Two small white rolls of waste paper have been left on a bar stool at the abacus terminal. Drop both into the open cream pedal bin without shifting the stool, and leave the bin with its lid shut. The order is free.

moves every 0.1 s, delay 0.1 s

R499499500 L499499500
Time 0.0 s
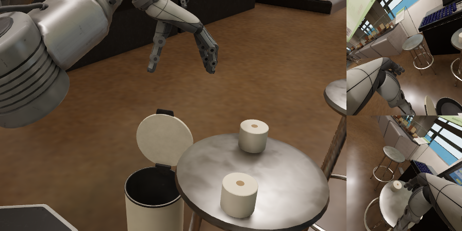C530 R501568430500600500600500510104t509490633i525612635m507613635r489613631e450537346 L491560545500600500400500490104t509510633i525388635m506387635r489387631e412550602

R499501500 L499501500
R499506499e501508501 L499506499e502508499
R499513499e501515501 L499512499e502515499
R499519499e501520501 L499519499e502520499
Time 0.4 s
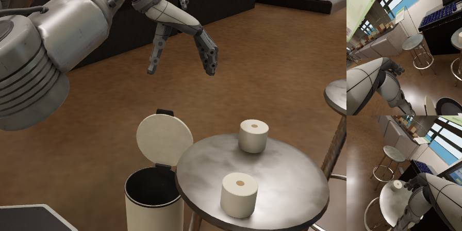C530 R501571430500600500600500510104t509490633i525612635m507613635r489613631e450540346 L491563545500600500400500490104t509510633i525388635m506387635r489387631e412552602

R499522500e501521501 L499522500e500522500
R499521500e501521501 L499522500e500522500
R499518500e501520501 L499518500e501520499
R499516500e501518501 L499515499e502518499
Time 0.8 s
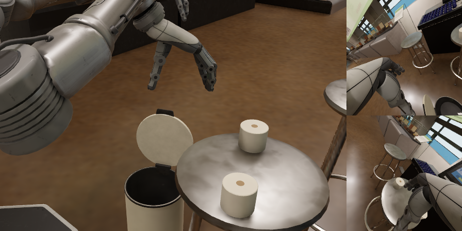C530 R501580430500600500600500510104t509490633i525612635m507613635r489613631e450548346 L491572545500600500400500490104t509510633i525388635m506387635r489387631e412561602

R499516499e501518501 L499516499e502518500
R499517499e500519501 L499517499e501519499
R499519500e501521501 L499518500e502521499
R499518500e501521501 L499518500e502521499
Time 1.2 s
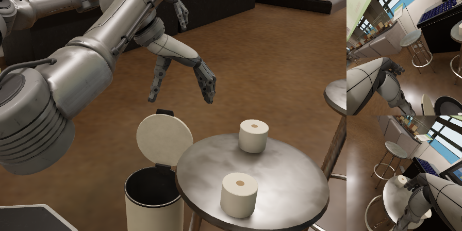C530 R501586430500600500600500510104t509490633i525612635m507613635r489613631e450554346 L491579544500600500400500490104t509510633i525388635m506387635r489387631e412566602

R499519500e501521501 L499519500e501521499
R499518499e501520501 L498518500e502521500
R498517500e501519501 L499517499e502519499
R499515500e501518501 L499516499e502518499
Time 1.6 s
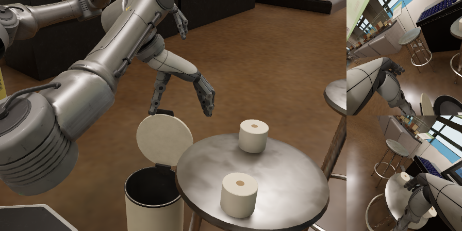C530 R501595430500600500600500510104t509490633i525612635m507613635r489613631e450564346 L491588545500600500400500490104t509510633i525388635m506387635r489387631e412576602

R499516500e501518501 L499515500e502518499
R499516499e501518501 L499515500e502519500
R499516499e500518501 L499516499e502517499
R499516499e501520502 L499516499e502519499
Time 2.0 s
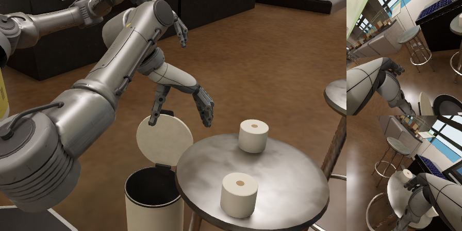C530 R501602430500600500600500510104t509490633i525612635m507613635r489613631e450571346 L491595545500600500400500490104t509510633i525388635m506387635r489387631e412583602

R499514500e501520502 L499514500e503519498
R499509500e501513502 L499509500e503514497
Re501506501 Le502507500
hold
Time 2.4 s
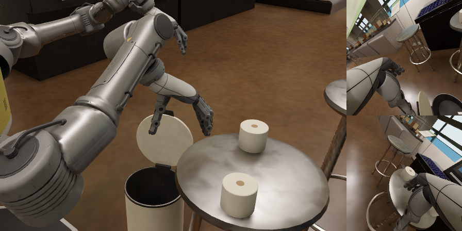C530 R501606430500600500600500510104t509490633i525612635m507613635r489613631e450576346 L491599545500600500400500490104t509510633i525388635m506387635r489387631e412589602

hold
hold
hold
R506499489t500502501i500498501m500497500r500497500
R513498477t501505501i500495501m500495500r500495500
